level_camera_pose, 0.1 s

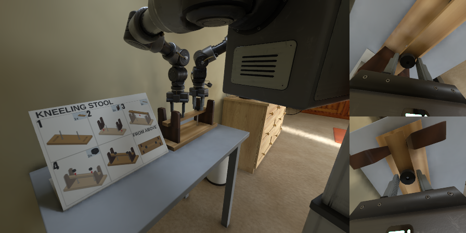R 142 255 930, 1 100 0, 69 0 -72, 46. L 15 256 790, 0 100 0, 98 0 -20, 46. Base. Camera 393, 0 32 95, 100 0 0
R536564483501600500569500428046 L504564448500600500598500480046 B500500500

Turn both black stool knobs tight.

R536564483500600500597500474006 L504564448500600500594500534006
